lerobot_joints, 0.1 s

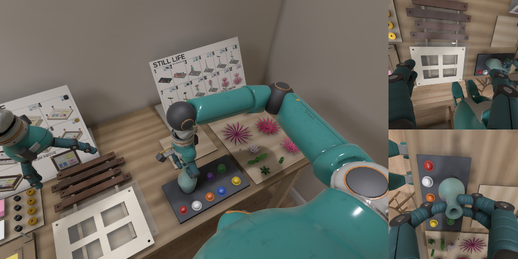R joints 96 40 -62 111 88 -99 84, 404 -24 123, -1 0 -100, 99 12 -2, 15, tips 0 -18 129, 12 13 131, -12 14 131. L joints 102 85 -61 100 -66 93 -47, 479 273 265, 2 -24 -97, 0 -97 24, 126, tips 0 75 145, 12 -74 147, -12 -74 147. Torso joints 435. Base. Camera 46 133 750, 59 -31 -75, -48 -88 -1
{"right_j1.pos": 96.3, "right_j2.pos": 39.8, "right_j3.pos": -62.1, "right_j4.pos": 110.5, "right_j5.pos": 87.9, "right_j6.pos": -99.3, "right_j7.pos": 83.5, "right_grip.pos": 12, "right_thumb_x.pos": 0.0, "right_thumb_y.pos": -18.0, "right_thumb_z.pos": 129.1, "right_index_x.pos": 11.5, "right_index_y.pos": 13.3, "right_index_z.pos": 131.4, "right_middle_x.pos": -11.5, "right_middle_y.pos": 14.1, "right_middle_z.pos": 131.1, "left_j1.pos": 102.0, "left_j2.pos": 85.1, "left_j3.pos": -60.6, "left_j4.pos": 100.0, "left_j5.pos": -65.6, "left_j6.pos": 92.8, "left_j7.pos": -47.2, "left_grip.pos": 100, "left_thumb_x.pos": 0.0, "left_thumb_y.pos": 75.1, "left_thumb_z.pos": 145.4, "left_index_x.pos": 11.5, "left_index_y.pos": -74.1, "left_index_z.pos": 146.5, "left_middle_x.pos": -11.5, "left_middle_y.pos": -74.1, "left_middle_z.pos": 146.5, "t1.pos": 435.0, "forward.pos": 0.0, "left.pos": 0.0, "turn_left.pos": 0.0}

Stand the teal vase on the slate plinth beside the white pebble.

{"right_j1.pos": 96.2, "right_j2.pos": 39.8, "right_j3.pos": -62.2, "right_j4.pos": 110.7, "right_j5.pos": 87.2, "right_j6.pos": -98.9, "right_j7.pos": 83.6, "right_grip.pos": 0, "right_thumb_x.pos": 0.0, "right_thumb_y.pos": -9.4, "right_thumb_z.pos": 124.4, "right_index_x.pos": 11.5, "right_index_y.pos": 4.3, "right_index_z.pos": 125.4, "right_middle_x.pos": -11.5, "right_middle_y.pos": 5.3, "right_middle_z.pos": 126.4, "left_j1.pos": 101.9, "left_j2.pos": 85.2, "left_j3.pos": -60.6, "left_j4.pos": 100.1, "left_j5.pos": -65.6, "left_j6.pos": 92.8, "left_j7.pos": -47.2, "left_grip.pos": 100, "left_thumb_x.pos": 0.0, "left_thumb_y.pos": 75.1, "left_thumb_z.pos": 145.4, "left_index_x.pos": 11.5, "left_index_y.pos": -74.1, "left_index_z.pos": 146.5, "left_middle_x.pos": -11.5, "left_middle_y.pos": -74.1, "left_middle_z.pos": 146.5, "t1.pos": 435.1, "forward.pos": -0.2, "left.pos": 0.2, "turn_left.pos": 0.0}
